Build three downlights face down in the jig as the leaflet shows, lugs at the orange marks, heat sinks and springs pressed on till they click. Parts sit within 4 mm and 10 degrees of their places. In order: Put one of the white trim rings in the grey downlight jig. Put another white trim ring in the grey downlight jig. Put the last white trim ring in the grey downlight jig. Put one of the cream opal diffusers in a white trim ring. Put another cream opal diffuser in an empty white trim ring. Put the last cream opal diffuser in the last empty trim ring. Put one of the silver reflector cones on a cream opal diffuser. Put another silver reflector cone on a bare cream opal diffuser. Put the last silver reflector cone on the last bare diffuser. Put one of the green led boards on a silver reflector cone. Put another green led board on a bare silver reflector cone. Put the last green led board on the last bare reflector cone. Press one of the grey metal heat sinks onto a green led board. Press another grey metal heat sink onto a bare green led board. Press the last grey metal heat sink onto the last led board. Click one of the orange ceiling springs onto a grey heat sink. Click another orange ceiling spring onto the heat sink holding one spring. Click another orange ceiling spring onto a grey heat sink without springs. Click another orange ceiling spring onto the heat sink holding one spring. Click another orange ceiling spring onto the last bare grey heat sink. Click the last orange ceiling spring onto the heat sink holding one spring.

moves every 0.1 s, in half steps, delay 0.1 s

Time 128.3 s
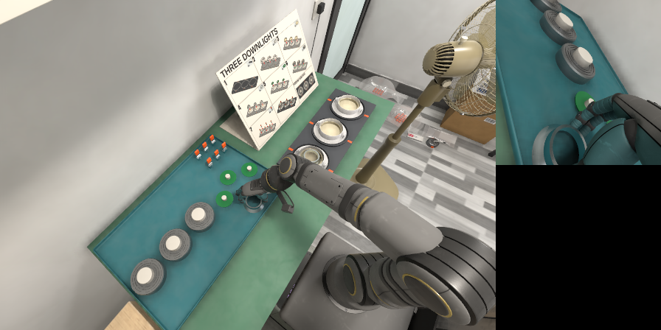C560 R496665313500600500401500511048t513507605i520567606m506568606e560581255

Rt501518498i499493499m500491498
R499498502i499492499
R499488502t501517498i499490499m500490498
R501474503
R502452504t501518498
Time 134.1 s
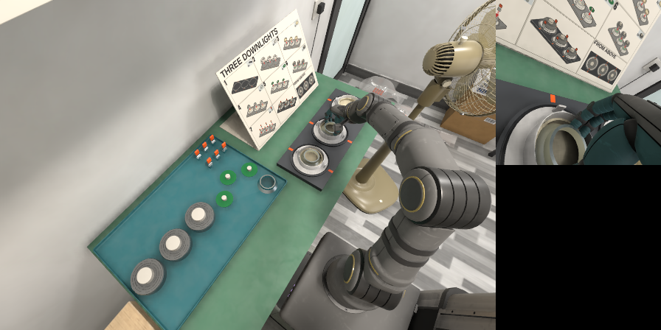C560 R566660379499600500476500597046t513507605i520567606m506566605e571586282

Rt499499500i500503500m500503500
Rt499498500i500503500m500503500
Rt499497500m500503500
Rt500496500m500503500
Rm500504500
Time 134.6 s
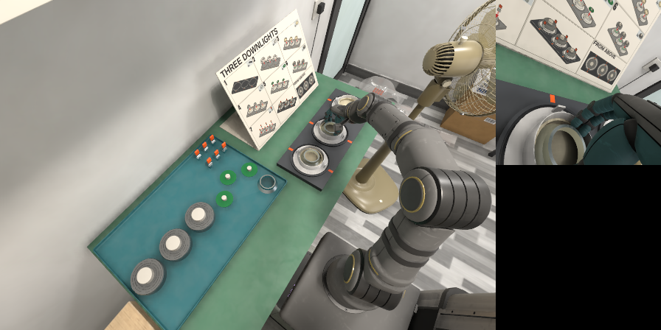C560 R566660379499600500476500597050t513507605i520570606m506569605e571586282

R499498502t500495500
R499494502
R500486500m500504500
R498478499t499495499
R495474497t499498500m500502500
R484474487t500506500i499498500m500496500
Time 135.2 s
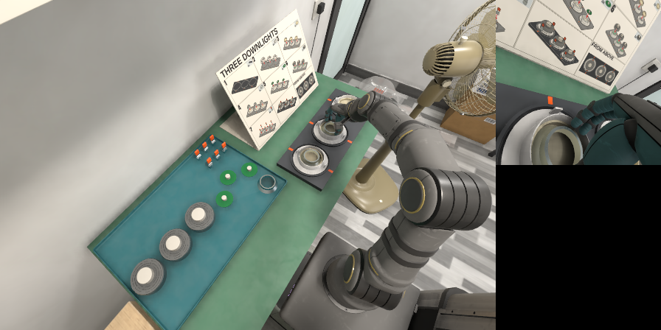C560 R566658379499600500476500597056t513503605i520570606m506572605e570585281

R472472474t501514500i499495499m500493499
R457472457500490500500t500501500i500501500m500499500
R444476444498476499500t500499500m500502500
R437484436498464499500t499496500
R433490431498458499500
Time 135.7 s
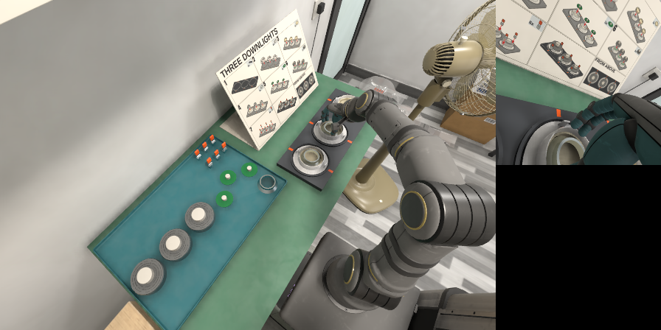C560 R559652373499600500471500596049t513508605i520570606m506570605e567583274

R431494430500456500500
R429498429500454500500
R429500429500454500500
R429500429500454500500
R431500430500456500500
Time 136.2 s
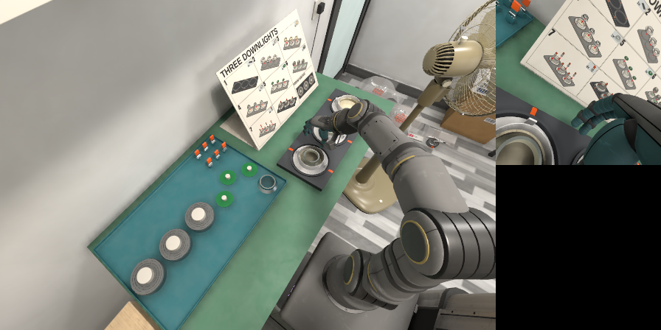C560 R545651358500600500442500581052t512507605i520571606m506571605e563581263

R431500430497456501500
R430500432497456501500
R430500432497454501500
R430500432500454500500
R430500432500454500500
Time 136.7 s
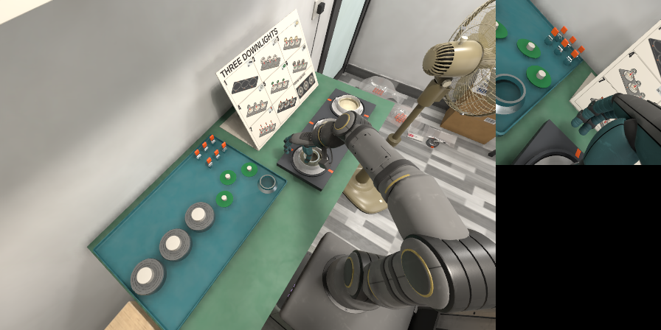C560 R529651343500600500418500558052t512507605i520571606m506571605e561581256

R426500434500458500500e492502480
R424500438497462501500e491502484
R430506454498472499500
R441516477499482502500
R458526498
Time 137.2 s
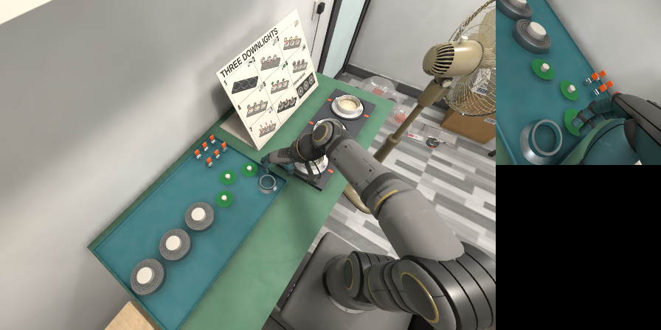C560 R514651329501600500405501530052t512507605i520571606m506571605e559582252

R477528506499498502500
R492522504
hold
hold
hold
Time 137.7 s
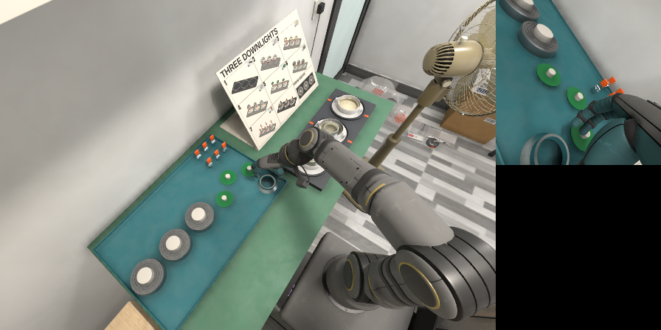C560 R508656328500600500404500527052t512507605i520571606m506571605e560581256

hold
R498508503t500496500i500504500m500505501
R497518505
R497530505m500504500
R498534506
R498536503
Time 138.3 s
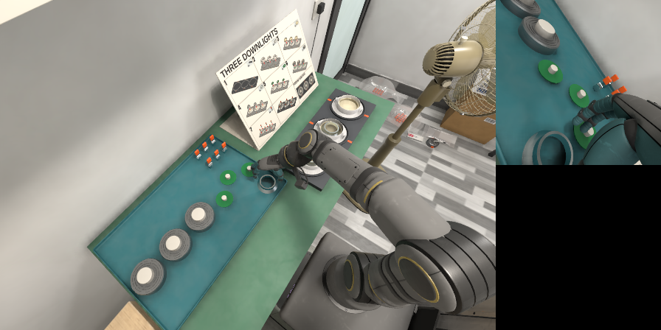C560 R508659329500600500404500527059t512503605i520575606m506576606e560581257

R499532502
R500526500
R500518500
R499510502502502501500
R499504502
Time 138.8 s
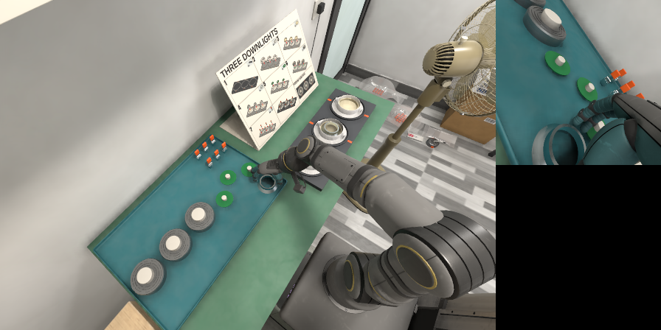C560 R508665329500600500404500527060t512503605i520575606m506576605e560581261

hold
hold
Rt500501500i500499500m500497500
Rt500503500i500497500m500495500
hold
Rt500503500i500497500m500495500
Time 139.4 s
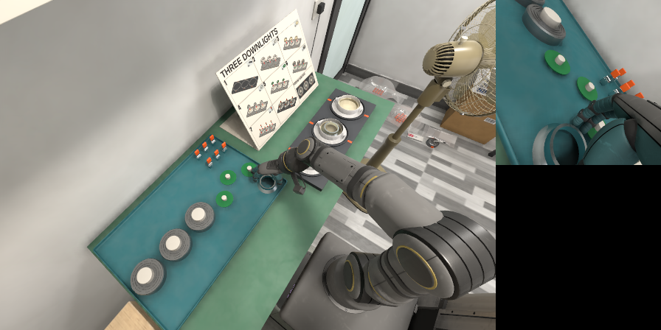C560 R508665329500600500404500528058t512504605i520574606m506574605e560581261

Rt500503500i500497500m500495500
Rt500503500i500496500m500495500
Rt500503500m500495500
Rt500504500i500496500m500498500
Rt500499500i500495500m500501500
Ri500495500m500501500
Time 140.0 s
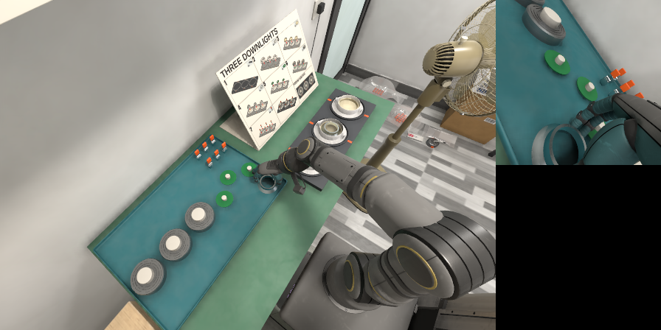C560 R508665329500600500404500528048t513507605i520568606m506567606e560581261

Rt500502500i500499500m500498500
Rt501511499i499497499m500494499
Rt501518498i499495499m500492498
Rt501518498i499493499m500492498
R499498502t501518498i499490499m499490498
